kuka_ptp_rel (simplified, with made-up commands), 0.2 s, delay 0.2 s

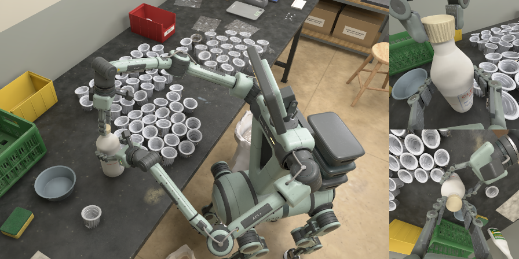R joints 111 18 -82 51 -87 106 -124, 690 -133 252, 14 2 -99, 36 93 7, 37. L joints 65 17 -53 90 -122 52 5, 694 -134 137, 53 -74 -42, -81 -58 1, 81. Torso joints 230. Camera 633 746 1140, -20 -65 -73, -97 26 4

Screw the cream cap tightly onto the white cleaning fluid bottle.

R: PTP_REL {A1 0.16, A2 -3.83, A3 -0.87, A4 -8.01, A5 0.00, A6 2.62, A7 -4.12}
R: GRIP(28.1)
L: PTP_REL {A1 -0.01, A2 0.09, A3 0.02, A4 0.22, A5 -0.06, A6 0.09, A7 0.12}
L: GRIP(76.8)
